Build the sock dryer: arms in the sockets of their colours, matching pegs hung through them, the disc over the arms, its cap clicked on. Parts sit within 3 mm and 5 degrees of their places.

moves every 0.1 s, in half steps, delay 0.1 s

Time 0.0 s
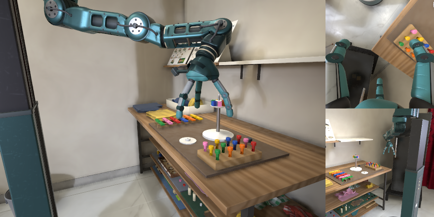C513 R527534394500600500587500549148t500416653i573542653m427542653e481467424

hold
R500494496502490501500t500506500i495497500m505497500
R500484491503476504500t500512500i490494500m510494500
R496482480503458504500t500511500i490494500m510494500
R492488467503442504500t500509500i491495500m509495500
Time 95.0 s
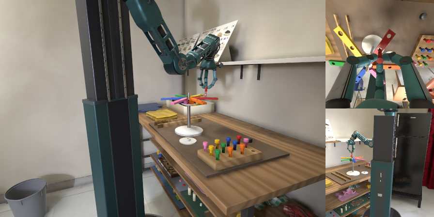C513 R559530519493600500491499400014t500485651i514508651m486508651e512498464

R497548500
R497546500500500503500
R499544499500500506500
R500540497502500507500
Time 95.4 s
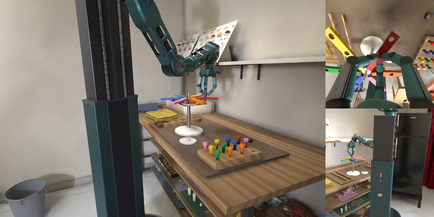C513 R558540519492600500491499400014t500485651i514508651m486508651e510499463

R500526497
Rt500516491i480489488m521488487
R499520499497500503500t500518490i478487486m523487485
hold
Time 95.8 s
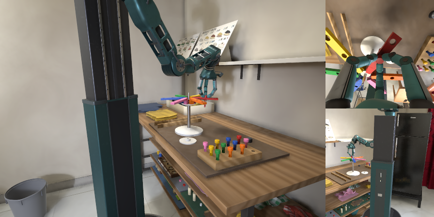C513 R558542519491600502491501400014t500485651i513508650m486508651e511499463

Ri477487485m524486484
Rt500514493i482490490m518489489
R496512499499500499500t500505498i494496497m507496497
R496504499497500494500t500499500i501500500m499500500
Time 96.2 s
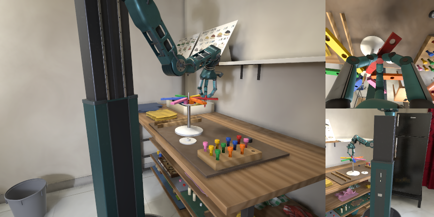C513 R558542519491600501490500400014t500485651i513508650m486508651e510499463

R496502499t500499500
Rt500498500i501501500m498501500
R497502497500500500500t500498500i501501500m498501500
Rt500496499i503502500m496502500
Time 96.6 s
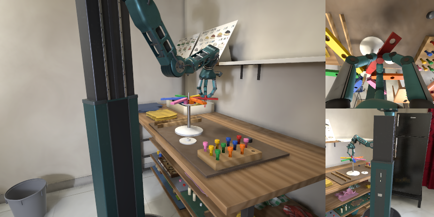C513 R558541519493600500490499400018t500483652i515509650m485509651e509500463

R499502499i504502500m496502500
Rt500498500m496503501
R500498500i503502501m496502501
R500480500
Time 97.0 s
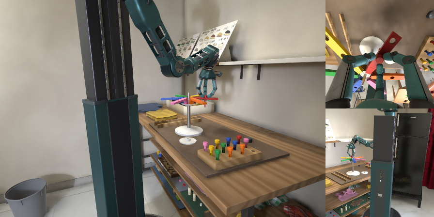C513 R558541519493600500490499400025t500479651i517510650m482510650e509500463

R503464494
R515464467500500494500t500498500m500500501
R526478436501500490500t500497501i501501501m500500501
R533502418501502493500
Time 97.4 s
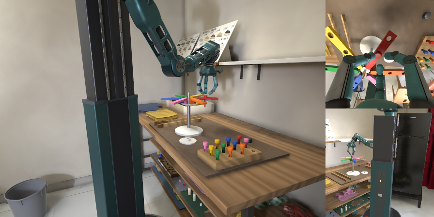C513 R560535514496600500490499400029t500478652i519511651m479512652e510501460

R534524410500502497500i502501501
R534538410500502497500t500499500
R533544415499504499500
R534544416499504499500
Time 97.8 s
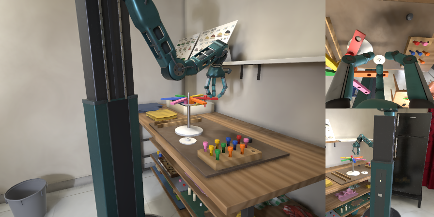C513 R568541495499600501489501401031t500476652i521512652m479512652e509504450

R533544418499502499500
R531548416499504499500
R529550416
R527552418499504499500
